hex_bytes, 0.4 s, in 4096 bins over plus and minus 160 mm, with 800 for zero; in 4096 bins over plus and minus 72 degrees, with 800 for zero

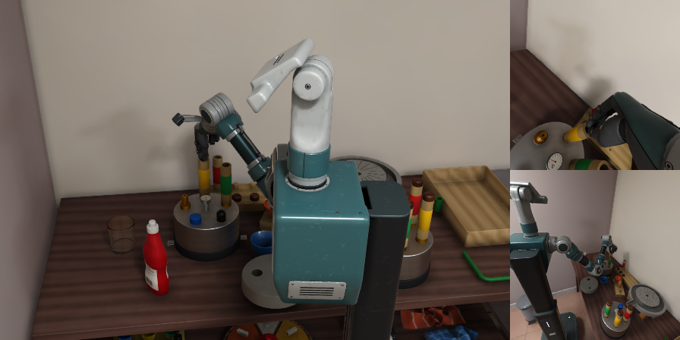R -142 926 1649, -2 100 1, -29 -2 96, 0, tips 14 40 124, 23 47 124, 6 48 124, -10 41 60, -22 40 55. Base. Camera 2010, 0 51 86, 100 -1 0

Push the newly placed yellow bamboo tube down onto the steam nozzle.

7BB88A60A7F38D0898FFF8027A980F81085880A80085380E8027FE81D800800800800800800
